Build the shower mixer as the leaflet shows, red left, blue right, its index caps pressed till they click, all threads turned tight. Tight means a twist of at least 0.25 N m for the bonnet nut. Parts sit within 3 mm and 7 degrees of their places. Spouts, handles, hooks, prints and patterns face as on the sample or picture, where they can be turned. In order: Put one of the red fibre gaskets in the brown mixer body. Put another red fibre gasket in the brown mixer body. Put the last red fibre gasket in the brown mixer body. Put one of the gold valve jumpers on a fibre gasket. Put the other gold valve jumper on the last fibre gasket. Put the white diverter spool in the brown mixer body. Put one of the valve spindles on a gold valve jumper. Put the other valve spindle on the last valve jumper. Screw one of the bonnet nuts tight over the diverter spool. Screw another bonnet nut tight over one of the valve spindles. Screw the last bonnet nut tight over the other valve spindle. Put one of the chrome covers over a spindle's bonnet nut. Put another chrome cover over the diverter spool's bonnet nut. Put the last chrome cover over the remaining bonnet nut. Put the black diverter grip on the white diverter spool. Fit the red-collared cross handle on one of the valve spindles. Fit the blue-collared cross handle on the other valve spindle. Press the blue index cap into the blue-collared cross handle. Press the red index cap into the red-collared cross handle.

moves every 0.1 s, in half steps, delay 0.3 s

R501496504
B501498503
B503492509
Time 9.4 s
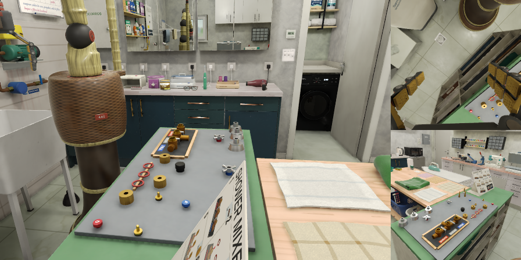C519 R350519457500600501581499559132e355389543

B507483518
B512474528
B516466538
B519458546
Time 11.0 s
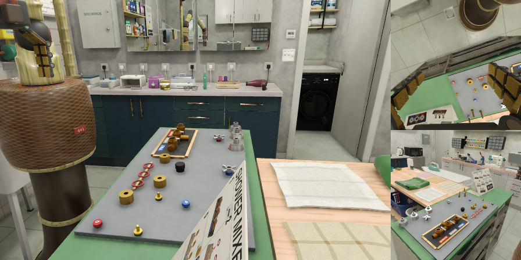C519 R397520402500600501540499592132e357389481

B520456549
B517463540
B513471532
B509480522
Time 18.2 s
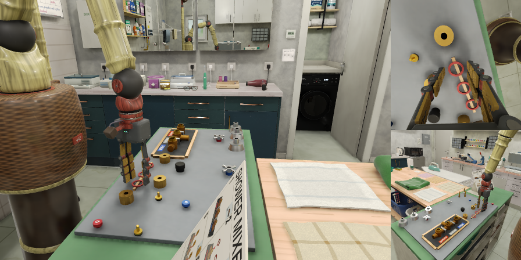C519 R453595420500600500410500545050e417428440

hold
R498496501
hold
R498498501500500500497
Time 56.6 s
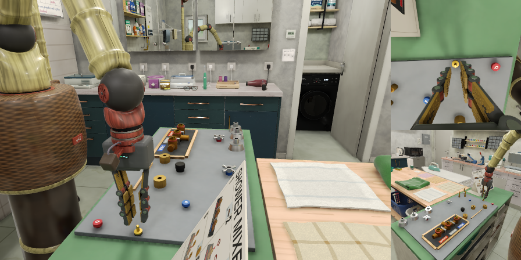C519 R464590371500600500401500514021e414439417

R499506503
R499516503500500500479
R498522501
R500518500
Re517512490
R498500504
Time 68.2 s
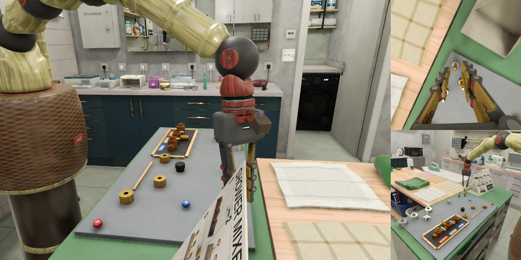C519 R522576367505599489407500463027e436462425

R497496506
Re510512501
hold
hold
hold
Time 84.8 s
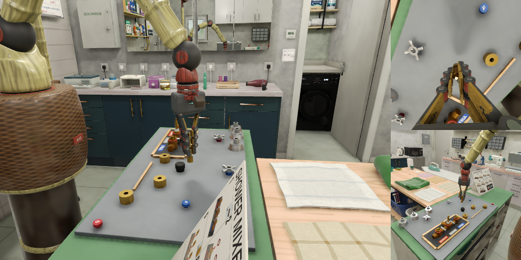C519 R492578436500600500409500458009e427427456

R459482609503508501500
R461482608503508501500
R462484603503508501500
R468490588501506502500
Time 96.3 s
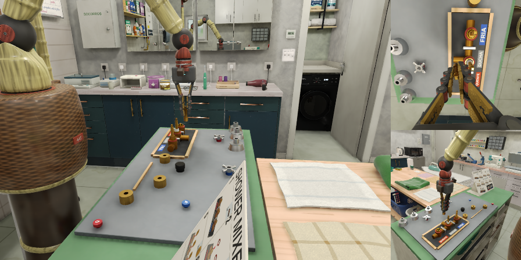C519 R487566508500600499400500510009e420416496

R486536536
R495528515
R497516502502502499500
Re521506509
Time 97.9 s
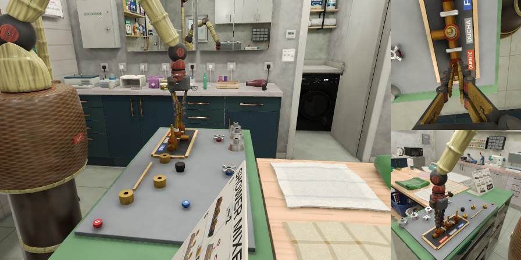C519 R481579527500600499402500522009e423423508

hold
R496500498500500500514
R496498498
hold
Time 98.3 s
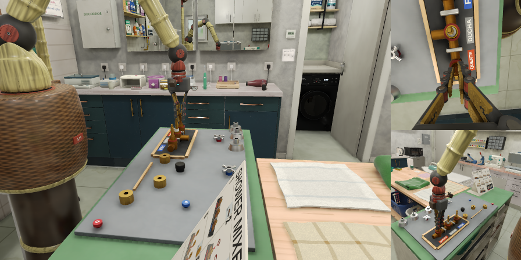C519 R481580528500600500402500522009e424423508

hold
hold
R497496499
hold
hold
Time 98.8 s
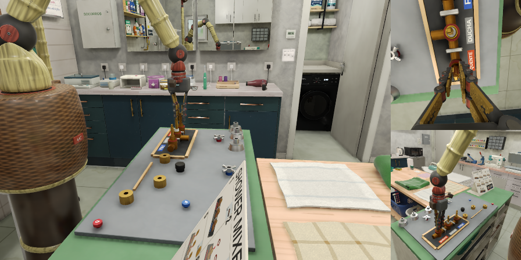C519 R481580527500600500402500522018e424423508

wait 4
R497496495
hold
R497496495
hold
hold
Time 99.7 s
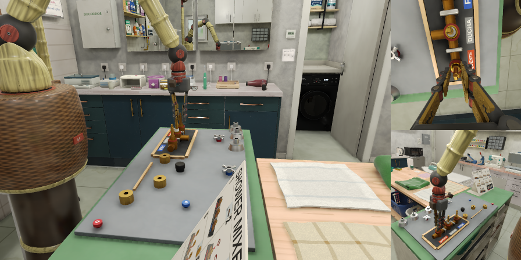C519 R481580527500600499402500522023e424423508

R497484499
R497468499
R498440497
R495424487
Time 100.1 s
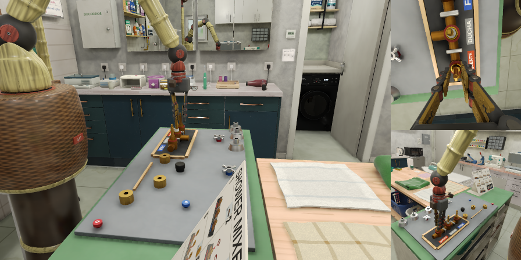C519 R481580527500600500402500522023e424423508

R487430454500494500500
R475452417500486500529
R471474394501484502500
R473486389500484500500
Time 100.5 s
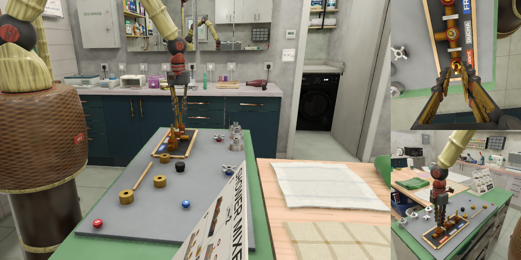C519 R481570526500600500402500522023e419417506

R473496389498482501500
R469502391498482501500
R469504391498482501500
R468504389498482501500
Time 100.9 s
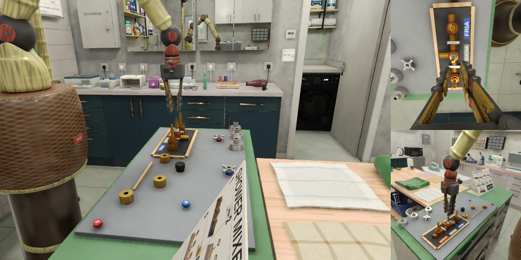C519 R476563507500600501401500512025e413409495

R470504388497482499500
R472508387497484499500
R470510388498484501500
R471510390498482501500
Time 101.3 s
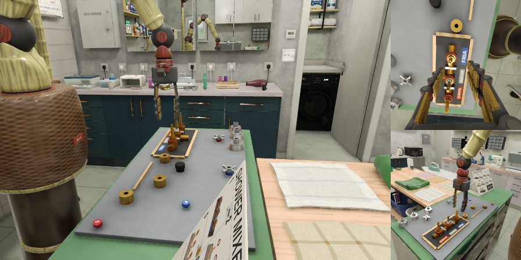C519 R470564485500600501400500499052e411407483

R472510392497482499500
R473512393497484499500
R472512396498484501500
R472514396498484501500
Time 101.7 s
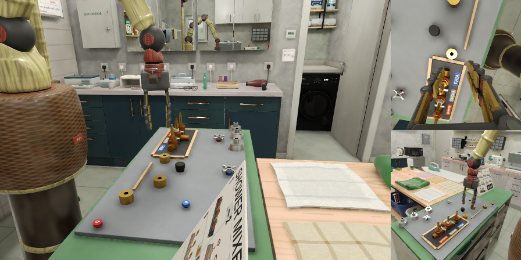C519 R465566463500600501401500487052e410407471

R474516399497484499500
R473518402497484499500
R476518407498486501500
R476520410498486501500
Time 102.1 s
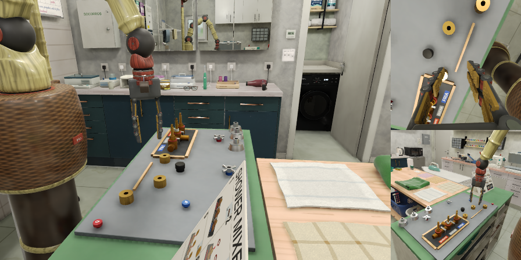C519 R459569441500600501403500475052e408409458

R478524414497486499500
R478528418497488499500
R480532426498488501500
R483538434498490501500
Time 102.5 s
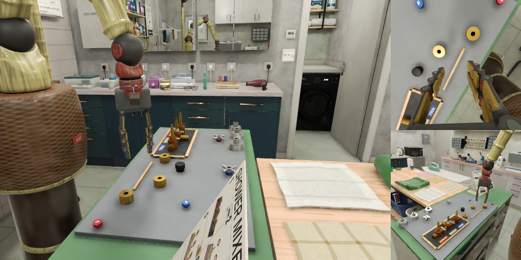C519 R455573422500600501406500465052e408413446

R485542446497492499500
R487544461497494499500
R492534479
R496522493
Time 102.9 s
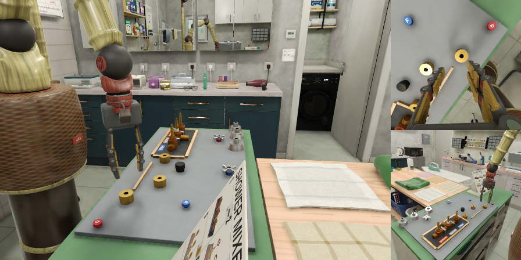C519 R451580406500600501410500457052e408419435

R498508501
hold
R499496503
hold
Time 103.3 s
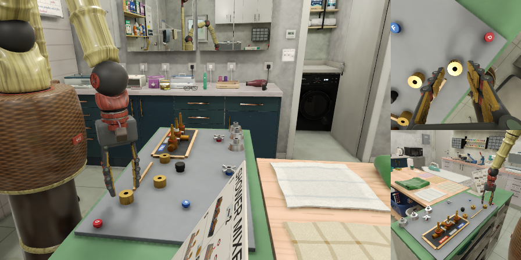C519 R449588400500600501411500455052e410426430

hold
hold
R500498504
hold
R499498505
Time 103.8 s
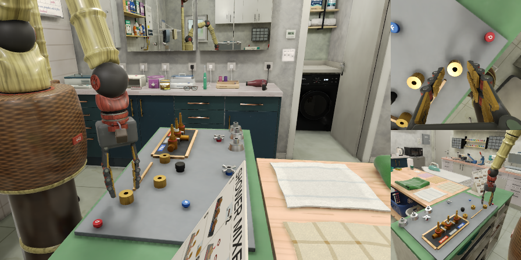C519 R449589400500600500411500455052e410426430

R498496504500498500500
hold
hold
R499504503
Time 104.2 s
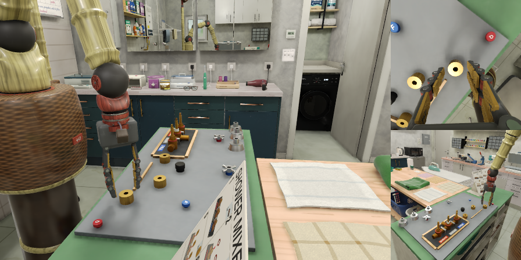C519 R449589401500600500411500455052e410426430

R499514503
R498526504
R499530505500500500476
R499524505
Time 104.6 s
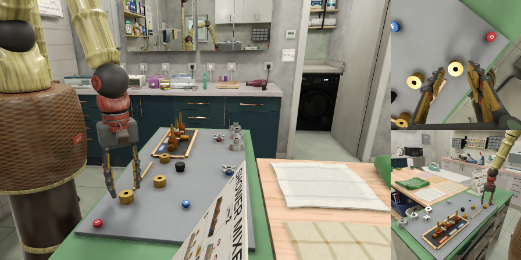C519 R449590401500600500411500454052e411426430

R499514503
hold
hold
hold
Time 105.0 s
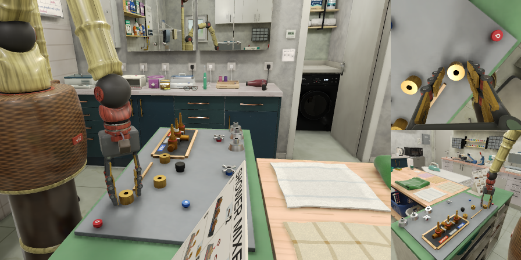C519 R450596401500600500411500454052e413431429

hold
hold
hold
R500484504
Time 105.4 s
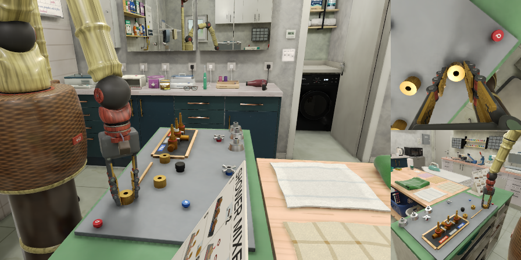C519 R449596401500600500411500454036e413432428

R501470509500498500490
R504448528500494500500
R508434551500488500500
R518430575500480500500
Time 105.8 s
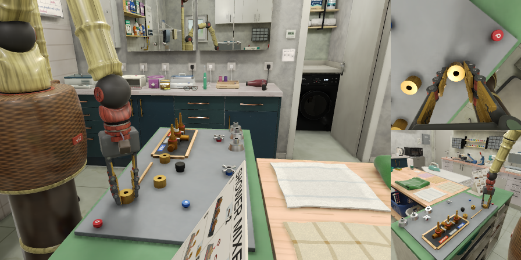C519 R450595401500600500411500454035e413431429

R521438592500474500500
R524448602500472500500
R525454603500470500500
R526460605503470501500
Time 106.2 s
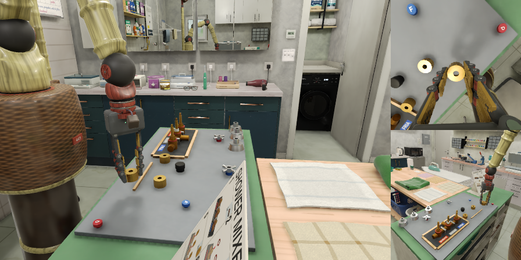C519 R453583413500600500417500445035e410421437

R525462608503470501500
R528466608503470501500
R526468609503468501500
R526470609502468499500
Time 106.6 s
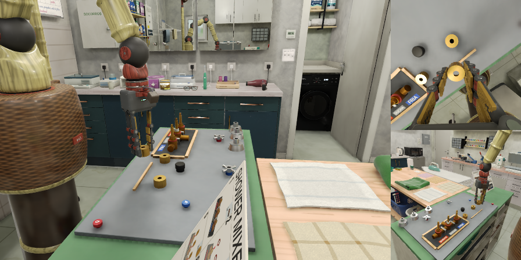C519 R458574434500600499430499429035e410413452

R528470608502470499500
R527474607503470501500
R528474604503470501500
R526478601502470499500
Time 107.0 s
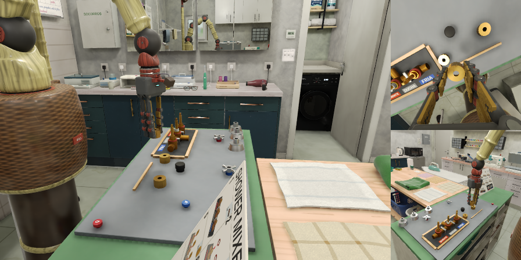C519 R464568456500600499447499415035e410409466

R524480597502472499500
R523482595503472501500
R524486593503474501500
R523490588502474499500
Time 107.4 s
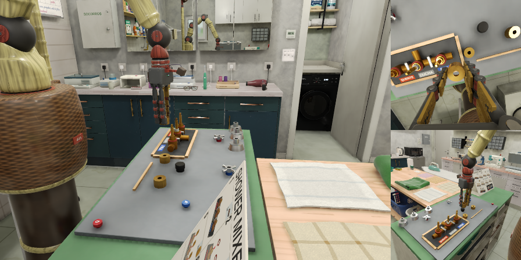C519 R470563477500600499466499406035e410407478

R522498582502476499500
R519508572502478499500
R513516559503482501500
R509518536
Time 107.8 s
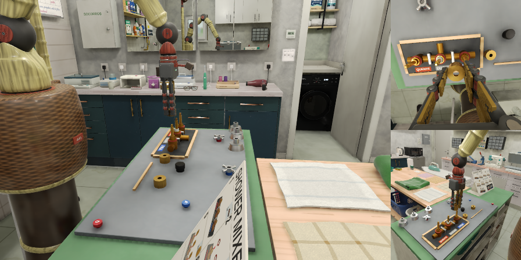C519 R475561496500600499485499401035e411407488

R504516514502496499500
R498510501
hold
hold
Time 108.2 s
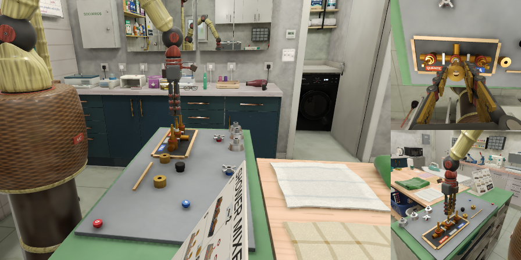C519 R478565507499600500494500400035e414411495

hold
hold
hold
R498496497
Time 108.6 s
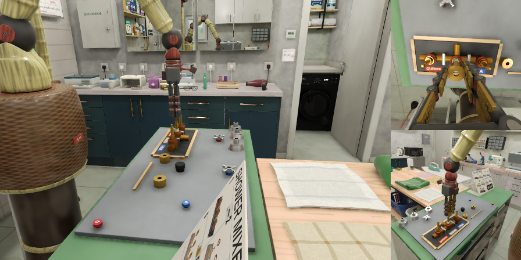C519 R478566507500600500495500400035e415412495

hold
R497496495
hold
hold
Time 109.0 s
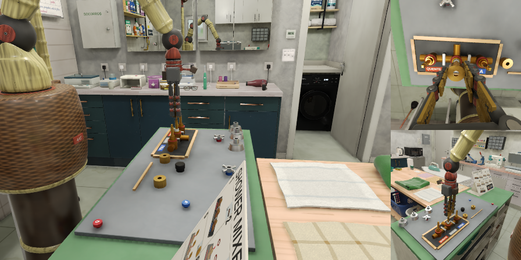C519 R478566507500600500495500400035e415412495

hold
R497504499
R497514499
R495528499
R497538499
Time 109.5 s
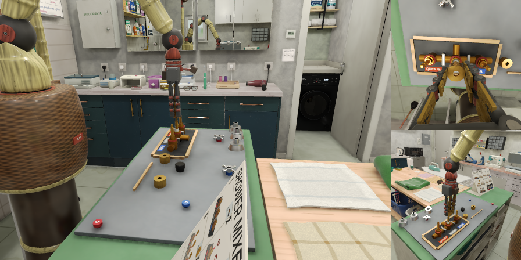C519 R478566507500600500495500400035e415412495

R497540499
R496536498
R496532498
R496534498
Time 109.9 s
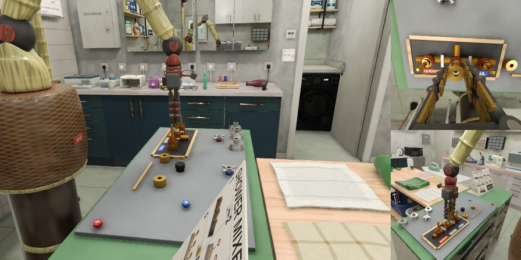C519 R477574507500600500495500400035e418416495

R499526498
R497516499
R497504499
hold
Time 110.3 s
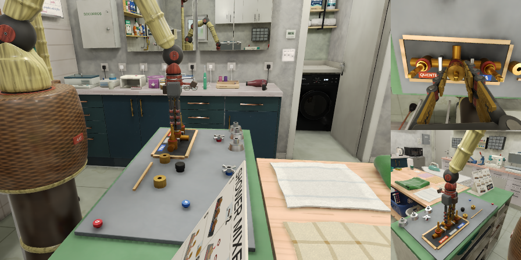C519 R477581507500600500495500400035e423421496

hold
R497498499500546500500
R497498499500592500500
R497498499502614499500
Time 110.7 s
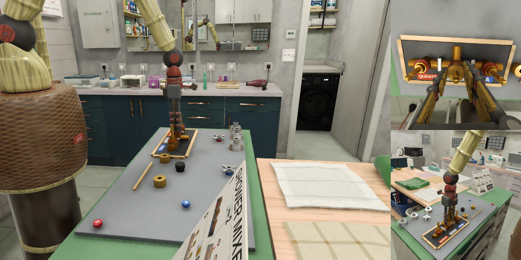C519 R477583507500600500495500400035e424423496

R497498499502616499500
R497498499502618499500
R497498499502618499500
R497498499502618499500
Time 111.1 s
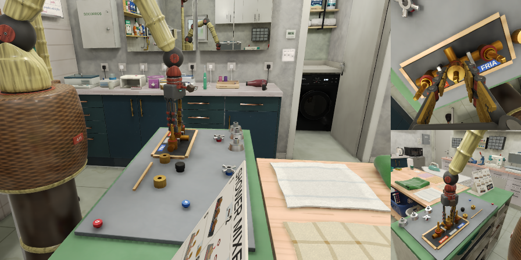C519 R478583507500600500439500421035e424423496

R496498498502618499500
R496496498502618499500
R496496498501616497500
R496496498501616497500
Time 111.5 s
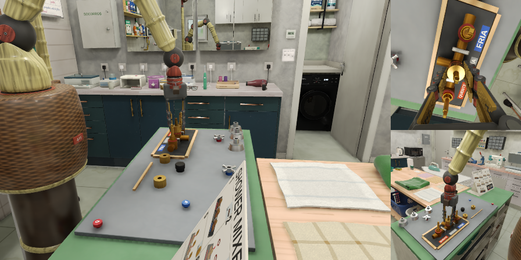C519 R478583507499600499400499493035e424423496

R497496499501616497500
R497496499501618497500
R497496499501618497500
R497496499501616497500
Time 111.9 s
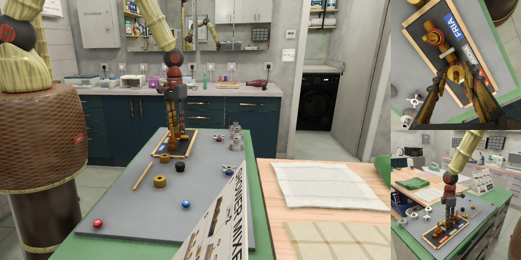C519 R478583507499600500427500569035e424423496

R497496499501616497500
R497496499501618497500
R497496499502618499500
R497496499502616499500
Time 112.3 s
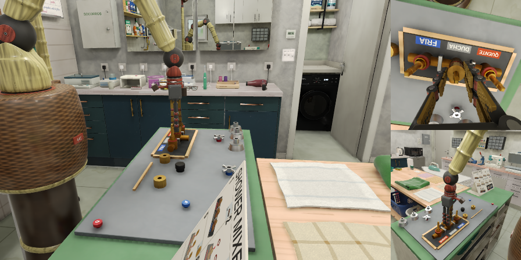C519 R477583507499600500502500600035e424423496

R497496499502616499500
R497496499502618499500
R497496499502618499500
R497496499501616497500
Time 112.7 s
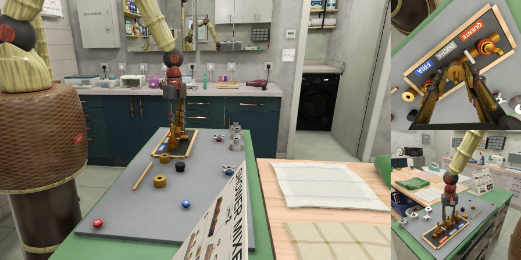C519 R477583507500600500575501566035e423423496

R497496499501616497500
R497496499501618497500
R497496499501618497510
R497496499501616497500
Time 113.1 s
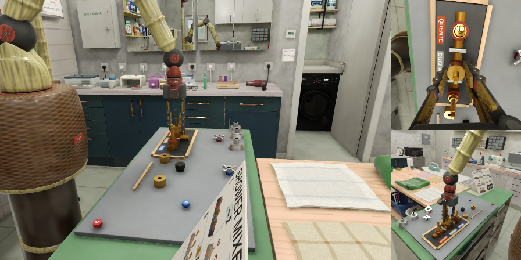C519 R477583507499600500599501489035e423424496

R497496499501608497500
R497496499501572497500
hold
hold
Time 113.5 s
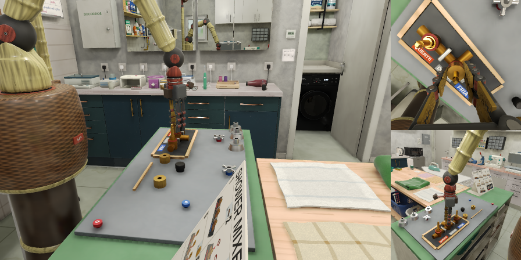C519 R477583507499600500559500419037e423424496

hold
hold
hold
R496496498500454500500
R496496498498408501500
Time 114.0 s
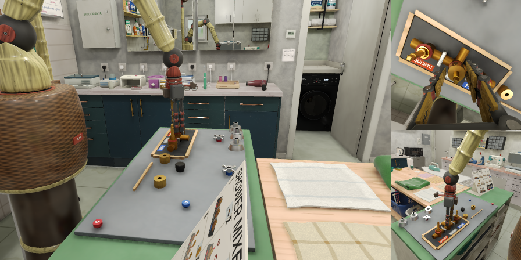C519 R477583507500600500540500408045e423423496

R496498498498384501500
R497498499500382500500
R499498498500382500500
R498496497500384500500
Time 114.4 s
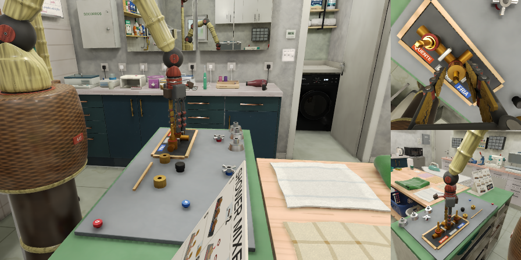C519 R477583507500600500573500432045e423423496

R496496498500384500500
R496496498500382500500
R499496498500382500500
R499496498500382500500
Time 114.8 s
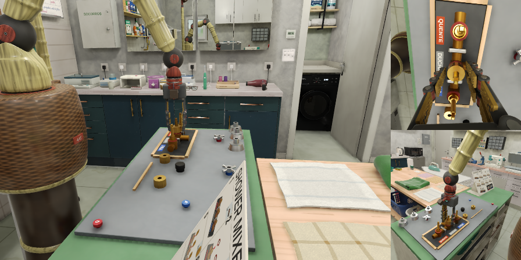C519 R477583507500600500600500509045e423424496

R499496498500384500500
R496496498500384500500
R496496498499384498500
R497496499499382498500
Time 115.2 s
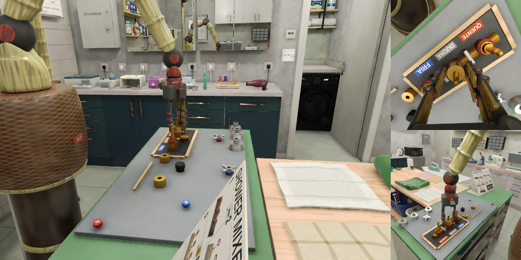C519 R477583507500600500560500580045e423424496

R499496498498382501500
R499496498498382501500
R499498498500382500500
R499498498500384500500
